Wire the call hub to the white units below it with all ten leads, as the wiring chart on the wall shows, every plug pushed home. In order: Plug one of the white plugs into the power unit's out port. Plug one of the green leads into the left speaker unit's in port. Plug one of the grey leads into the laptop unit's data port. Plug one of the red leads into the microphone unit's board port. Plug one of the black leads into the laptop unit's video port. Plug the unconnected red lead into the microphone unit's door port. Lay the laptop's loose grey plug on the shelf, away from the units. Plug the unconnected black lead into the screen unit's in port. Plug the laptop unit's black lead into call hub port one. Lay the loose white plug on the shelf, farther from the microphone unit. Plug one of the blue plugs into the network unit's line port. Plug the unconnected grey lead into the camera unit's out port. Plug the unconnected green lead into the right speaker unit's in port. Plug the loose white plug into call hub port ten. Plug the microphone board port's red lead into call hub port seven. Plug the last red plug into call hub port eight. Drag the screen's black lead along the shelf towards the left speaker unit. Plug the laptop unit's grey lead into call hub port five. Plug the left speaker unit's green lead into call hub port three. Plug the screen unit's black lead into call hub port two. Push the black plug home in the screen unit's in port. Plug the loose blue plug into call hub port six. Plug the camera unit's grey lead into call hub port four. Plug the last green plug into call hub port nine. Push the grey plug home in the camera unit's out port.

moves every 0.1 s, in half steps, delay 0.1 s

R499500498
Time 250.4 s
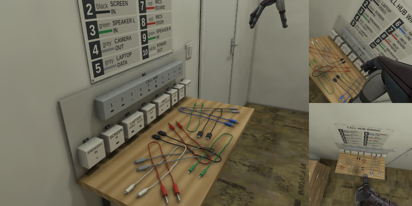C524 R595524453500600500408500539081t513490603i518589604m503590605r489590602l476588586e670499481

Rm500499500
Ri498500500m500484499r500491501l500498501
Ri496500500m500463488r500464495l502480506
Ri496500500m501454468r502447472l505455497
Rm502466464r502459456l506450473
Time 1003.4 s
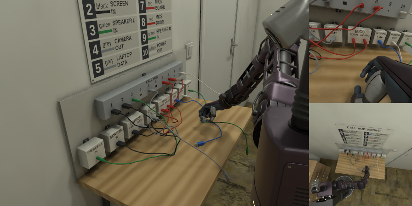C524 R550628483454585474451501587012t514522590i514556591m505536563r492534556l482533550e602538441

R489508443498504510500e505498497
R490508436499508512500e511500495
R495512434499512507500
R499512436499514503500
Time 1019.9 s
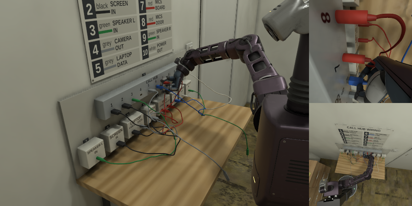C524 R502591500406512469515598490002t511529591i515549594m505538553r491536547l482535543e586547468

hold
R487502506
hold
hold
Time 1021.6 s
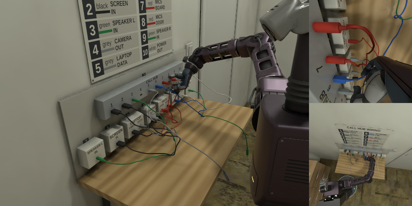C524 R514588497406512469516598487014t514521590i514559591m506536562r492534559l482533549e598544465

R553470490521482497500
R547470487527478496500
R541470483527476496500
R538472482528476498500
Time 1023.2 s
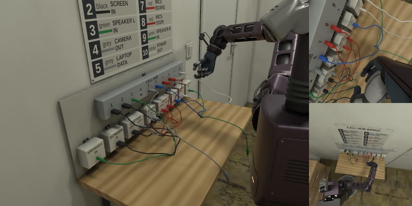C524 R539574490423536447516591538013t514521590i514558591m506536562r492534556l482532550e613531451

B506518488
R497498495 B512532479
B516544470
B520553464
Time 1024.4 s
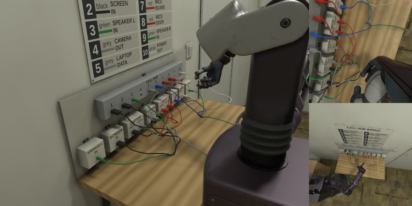C524 R536573457413536467525591534013t514521590i514558591m506536562r492534556l482532550e599531403

hold
hold
hold
hold
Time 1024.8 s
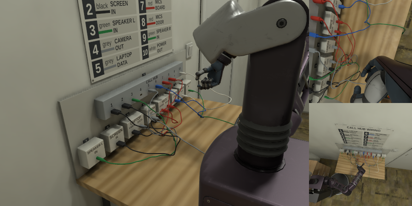C524 R536574457413536467525591533013t514521590i514558591m506536562r492534556l482532550e598531401

hold
hold
hold
hold
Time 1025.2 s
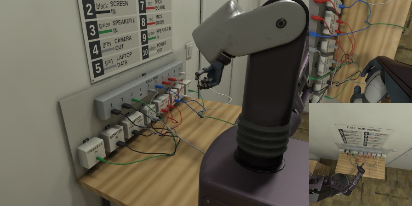C524 R536574456413536467525591533013t514521590i514558591m506536562r492534556l482532550e598531400

R501504497497504499500
R507516497490512498500
R517536494479526497500
R527560492465540497500e517516499
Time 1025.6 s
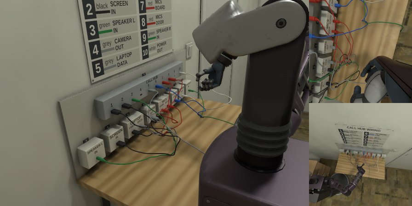C524 R537576456411535471527592528013t514521590i514558591m506536562r492534556l482532550e598531400

R540580486452556496500e525524497
R549598477442568494500e526526494
R556614464431578491500e527526492
R559624447423582488500e529530491
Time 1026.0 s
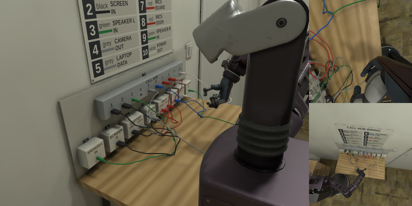C524 R546593454405532497532593481013t514521590i514558591m506536562r492534556l482532550e603534399

R559626432418586486500e529532491
R555626416414588486500e528532489
R548616406413586484500e525530488
R540604397416580482500e523530489
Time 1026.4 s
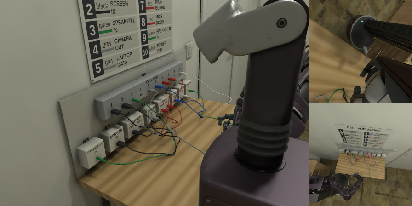C524 R558619441417547530507561421013t514521590i514558591m506536562r492534556l482532550e609541396

R531586397421570482500e522528490
R522568403431560484500e518524491
R513552416440548486500e514522493
R507536435455536488500e509516496
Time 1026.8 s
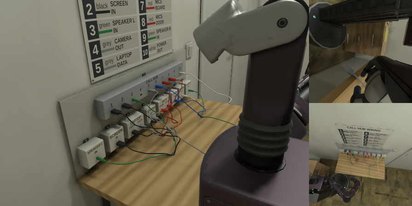C524 R564635423437570534472520406013t514521590i514558591m506536562r492534556l482532550e613546393

R502522457470522492500e504510500
R501510479487510495500
hold
hold
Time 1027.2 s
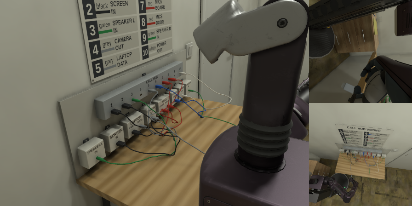C524 R566641413447580527455500411013t514521590i514558591m506536562r492534556l482532550e615548393

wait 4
R496500500
hold
hold
hold
R486508504500498500500t500497500i500503500
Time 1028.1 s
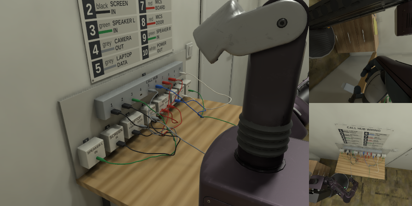C524 R566641413447581527455500411013t514521590i514558591m506536562r492534556l482532550e615548393

R476518509497494499500
R467526514497492499500
R467526514499494498500
R471520509
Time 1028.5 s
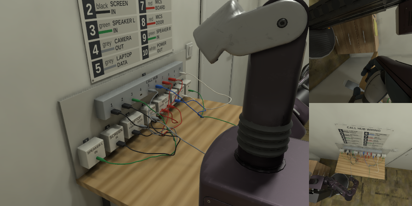C524 R561645415446581523459499409018t514518590i514561591m506536562r492534556l482532550e613552398

R479514508
R483510506500498500500
R485510505
R488506503
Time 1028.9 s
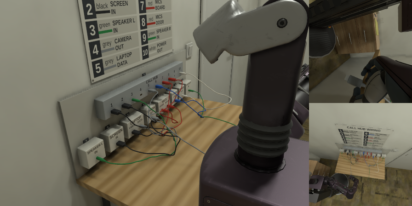C524 R557648417446581523460499408018t514518590i514561591m506536562r492534556l482532550e611555402

hold
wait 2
R499500498
hold
R497500499496492502500
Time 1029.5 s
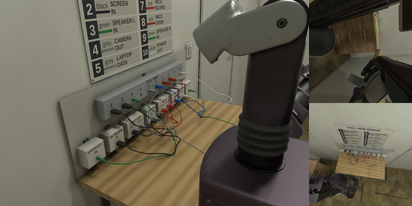C524 R556649417446581523460499408018t514518590i514561591m506536562r492534556l482532550e610556403

R496502500492484502500
R496504500490480502500
R496504500490482502500
R497502499494488501500
